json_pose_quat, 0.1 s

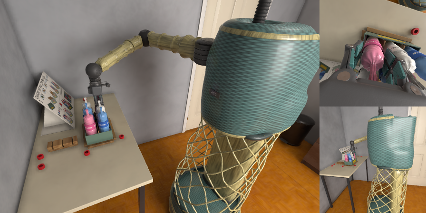R 613 -529 158, 1 1 -100, 14 99 1, 61. Base. Camera 743 433 737, -44 -72 -54, -87 49 5
{"arm": {"position": [0.613, -0.529, 0.158], "rotation": [0.004, 0.071, 0.997, 0.003], "gripper": 0.061}, "base": [0.000, 0.000, 0.000]}

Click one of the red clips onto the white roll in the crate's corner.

{"arm": {"position": [0.612, -0.529, 0.200]}}
